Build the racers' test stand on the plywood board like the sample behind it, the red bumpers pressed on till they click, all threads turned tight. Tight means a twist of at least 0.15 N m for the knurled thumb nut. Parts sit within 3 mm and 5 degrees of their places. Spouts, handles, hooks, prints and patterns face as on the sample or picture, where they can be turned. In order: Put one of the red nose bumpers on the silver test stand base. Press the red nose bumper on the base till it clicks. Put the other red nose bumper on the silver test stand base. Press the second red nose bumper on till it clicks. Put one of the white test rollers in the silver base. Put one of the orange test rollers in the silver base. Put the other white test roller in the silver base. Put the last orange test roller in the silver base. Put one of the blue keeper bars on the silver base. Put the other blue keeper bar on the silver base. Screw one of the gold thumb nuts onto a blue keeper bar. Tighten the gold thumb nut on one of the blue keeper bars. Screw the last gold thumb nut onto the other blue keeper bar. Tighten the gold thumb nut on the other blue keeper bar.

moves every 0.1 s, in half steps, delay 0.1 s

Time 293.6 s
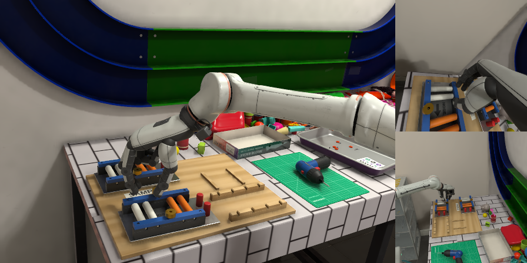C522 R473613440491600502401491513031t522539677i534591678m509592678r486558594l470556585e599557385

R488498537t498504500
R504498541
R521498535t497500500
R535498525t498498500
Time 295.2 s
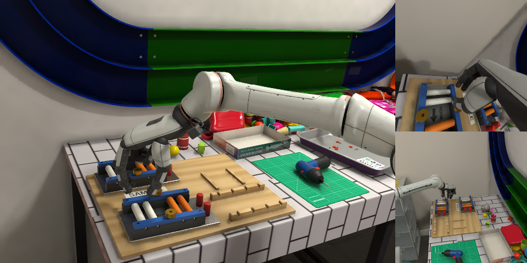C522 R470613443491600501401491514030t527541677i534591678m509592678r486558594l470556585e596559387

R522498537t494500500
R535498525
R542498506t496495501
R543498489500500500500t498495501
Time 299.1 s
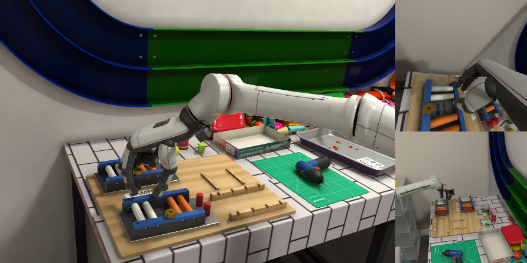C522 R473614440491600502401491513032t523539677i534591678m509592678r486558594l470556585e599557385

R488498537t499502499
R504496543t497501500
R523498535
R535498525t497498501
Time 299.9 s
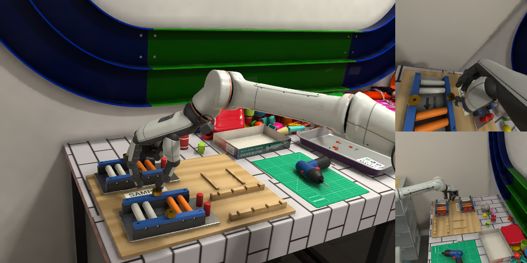C522 R479614448492600501401492513027t519544676i534591678m509592678r486558594l470556585e601557386

R513506473497500484500t502497500
Rt501500500
R504498499t501501500
Rt501502500
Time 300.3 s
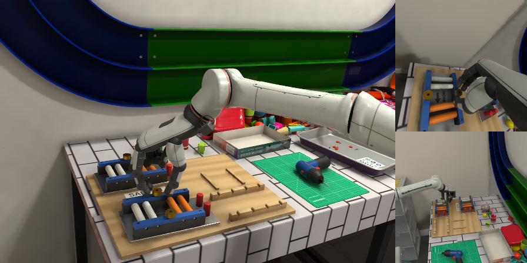C522 R482615444501600500401501514030t521540677i534591678m509592678r486558594l470556585e600557386

hold
hold
R502498499501498498500t500503500i500497500m500497500
Rt500505500i500495500m500494500
R502496499500500500500i500494500
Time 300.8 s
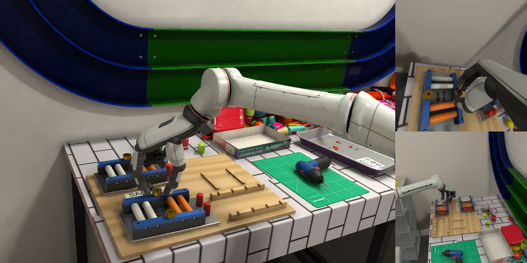C522 R482615444502600500401502513024t521544677i534589678m509589678r486558594l470556585e599557386

Rt500504500i500494500m500494500
Rt500504500i500494500m500499500
Rt500504500i500494500
Rt500501500i499498500m500497499
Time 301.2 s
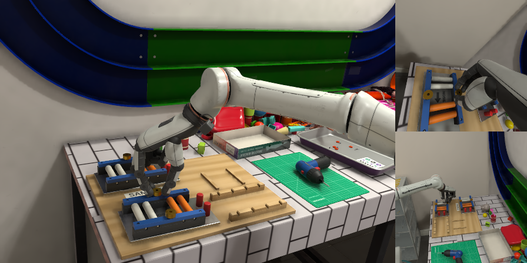C522 R482615444501600500401501513016t522548677i535584679m509587679r486558594l470556585e599557386

Rt501508497i498495498m500493497r500500498l500500498
Rt501515495i498492497m500489496r500500496l500500496
Rt502518494i498490496m500489495l501500496
Rt502520493i498489496m499489495r500500496l501501496
R504502499t502521493m499489495r499500496l501501496
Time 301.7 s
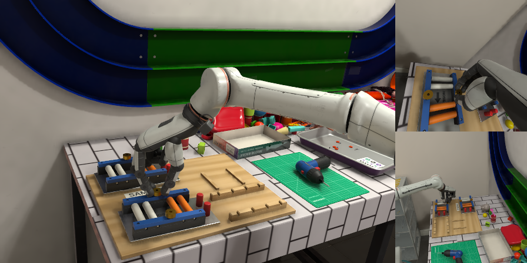C522 R482615444501600500401501513013t522549676i534583678m509585678r486557590l470556581e599557386

R504504499500504500500i498489496m499488495r499500496
R502504499500524500500r500501496l500501497
R502504499500548500500r500501496l500501497
R502504499502560499500
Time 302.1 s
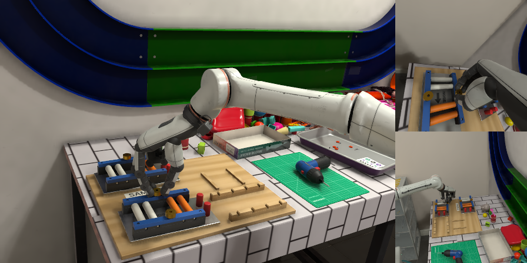C522 R482615444501600500403501525012t521550676i534582678m508584678r486558585l470557577e601556383

R502504499502560499500t504521493r500501496l500501497
R502504499502560499500
R502504499502564499500
R502502499504564499500t507521493r499502498l500501499
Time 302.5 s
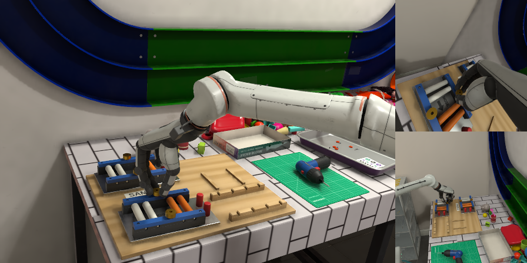C522 R482615443501600499424501565011t518550676i534581677m508585678r486559581l469559573e602556380

R502502499503564497500
R502504501501564498500
R502502501501562498500t508520493r500501499
R502502501501542498500
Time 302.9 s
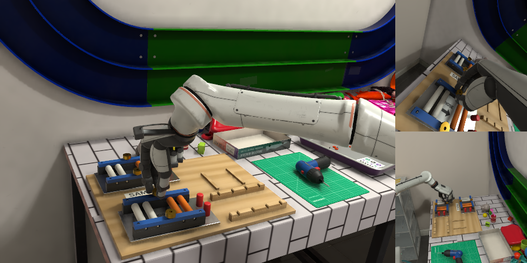C522 R481615443500600500462500592011t518550675i534581678m508585678r486560580l469560572e595558380

R502502501501520498500
R504502501t510521494
hold
hold
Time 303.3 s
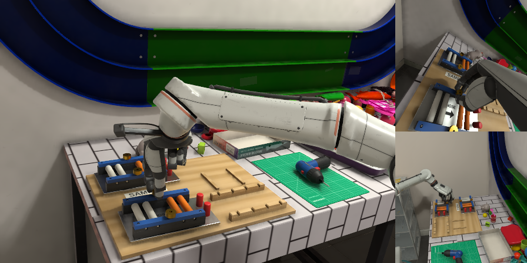C522 R481615443501600500475500597011t518550676i534581677m508585678r486561579l469560572e592559380

R504502501500520500500
R504504501500542500500t511521493
R502504501500536500500
R502502501499516498500
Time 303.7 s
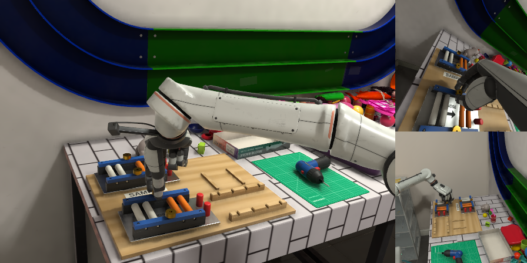C522 R481615443501600500492500600011t518550676i534580677m508585678r486561579l469560572e587561380

R504502501499506498500
hold
Rt510518494i497492497m500489495
R504500501t504508498i499497499m500495498
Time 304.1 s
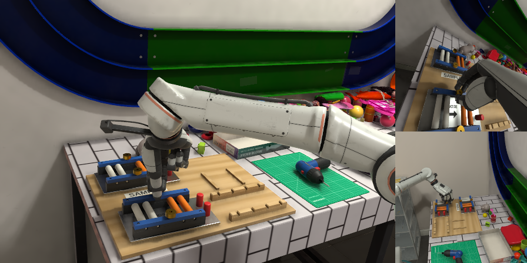C522 R481615443501600500495500600012t518550676i534581678m509585678r486561579l469560572e586561381

R504498501t500499500i500501500m499500500
R504494501t500499500m500501500
R504490501t501498500i500502500m500501500
R504482501t501498500i500502500m500502500
R504474501t501496500i500505500m500504500r500500501l500500501
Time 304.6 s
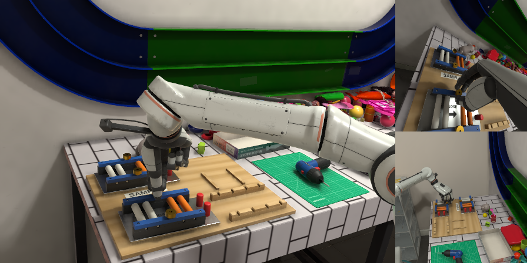C522 R481614444501600500496500600016t518548676i535584678m509587679r486561579l469560572e586562381

R502480499t502494500i499508500m500505499r500496504l500500504
Ri499507500r500497509l501497507
Rt502497500r500498506l501497508
Rr500500504
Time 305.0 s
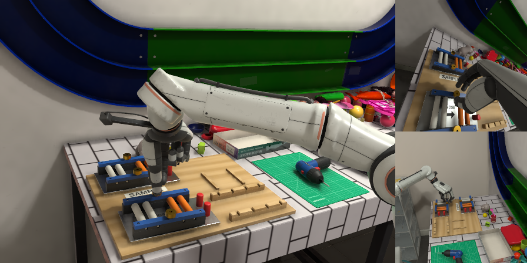C522 R481611444501600500496500600028t520542676i534591678m509592678r486557587l469557579e585562381

R504498499t501498500i500502500m500502500r500500503
R504482499t501492500i500508500m500507500l501500502
R502462499t501487500i500513500m500512500r500500503l501500502
R503438497r500500503
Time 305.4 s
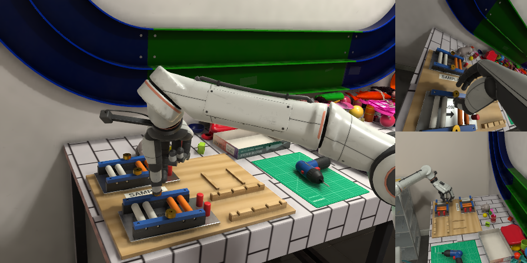C522 R481608443501600500496500600042t521535676i534599678m509598678r486557590l470556583e585562381

R506424492r500500503l500499502
R511414482r500500503
R515416475
R515432473
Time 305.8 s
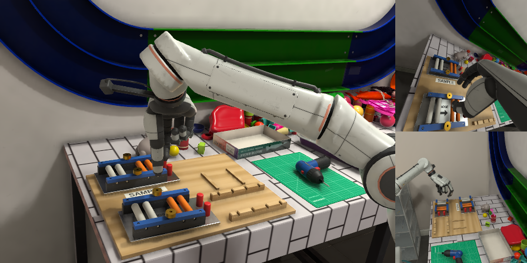C522 R483591440501600500496500600054t521529676i534605678m509604678r486557593l469555584e583563381

R514448477l501500500
R511474486
R505490494
hold
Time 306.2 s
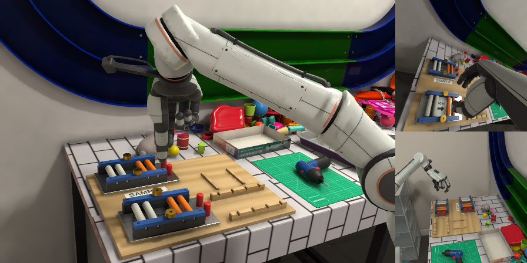C522 R485584437501600500496500600054t521529676i534605678m509604678r486557594l470555585e581564380

hold
hold
hold
R503506503500490500500t500503500i500496500m500496500
R502516506500480500500t500509500i500491500m500491500
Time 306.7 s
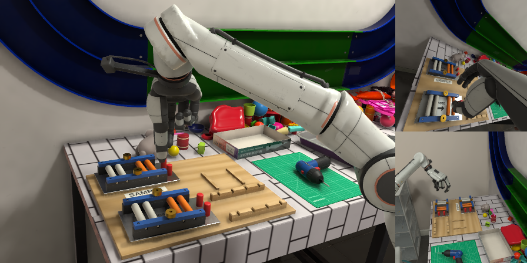C522 R484584437501600500495500600054t521529676i534604678m509604678r486557594l470555585e582563380

R501522510500472500500t500511500i500489500m500489500
R499526511501468502500t500509501i500491500m500496500
R499528511499466502500t500501501i500496500m500496500
R498526509499466502500t500501500i500498500m500497500
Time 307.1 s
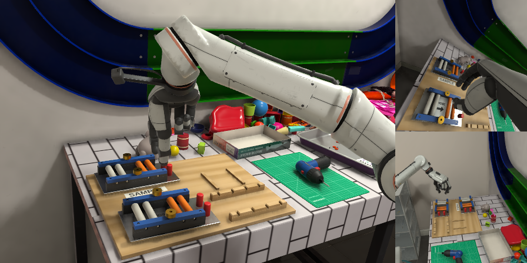C522 R484590439502600500474501597033t521539676i534593678m509595678r486557594l470555585e591559380

R497528511501464502500t500502499i500499500m500498500
R497528511501464504500t501512497i499494499m500495498r500500497l500500498
R500528513499466504500t500501500i499500500m501500500r499500500l501500500
R502528512499466504500t501507499i499496499m500496499r500500498l500500498
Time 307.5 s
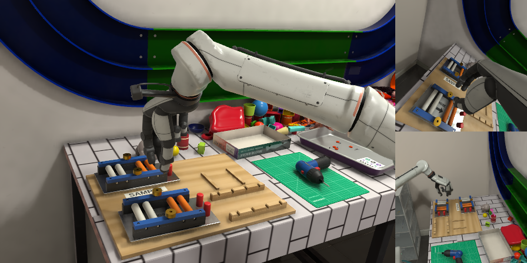C522 R483597441502600500449501586023t522545675i533589677m509590677r486557592l470555584e597557380

R501528510499466502500t499496502i501502501m500501502r500500502l500500501
R500528508499466502500t500502500i500498500m500499500r501500500l500500499
R500528506501466502500t499496501i501503501m500502501r500500502l500500501
R501530504501466502500
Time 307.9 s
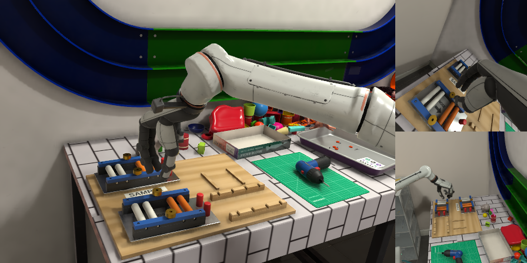C522 R482603443502600500429502570024t522545676i533589678m509590678r486557593l470555584e601556380

R502528501499470502500
R503520503499478502500
R502510501499488502500
R504502499501496502500
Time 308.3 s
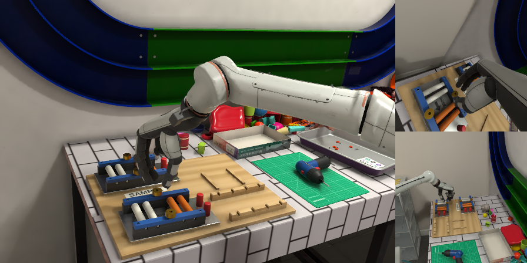C522 R482609444502600500416502555028t521542676i534591678m509591678r486557594l469555584e602556381

R504500499
R502498499
hold
hold
